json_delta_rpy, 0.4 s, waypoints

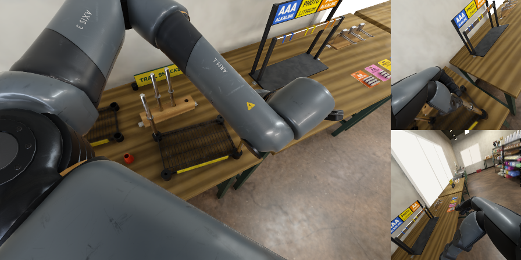R 466 -345 411, 59 61 -53, 72 -70 0, 96, tips 17 -13 122, 29 106 123, 6 107 125, -18 107 121. L 438 20 241, 3 0 -100, -82 -57 -2, 5, tips 17 -34 123, 24 -53 124, 6 -58 125, -14 -42 56. Base. Camera 110 32 643, 47 25 -85, 47 -88 0

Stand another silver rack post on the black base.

{"right": {"position": {"x": 0.5, "y": 0.2, "z": 0.0}}, "left": {"position": {"x": -2.8, "y": 0.0, "z": -3.3}, "rotation": {"roll": 0.5, "pitch": 0.3, "yaw": -26.4}, "grip": 0.00, "thumb": {"thumb_x": 1.2, "thumb_y": -23.0, "thumb_z": -9.0}, "index": {"index_x": 0.0, "index_y": 7.2, "index_z": -3.1}, "middle": {"middle_x": 0.0, "middle_y": 18.0, "middle_z": -11.0}, "ring": {"ring_x": 0.1, "ring_y": 0.3, "ring_z": 0.3}}}
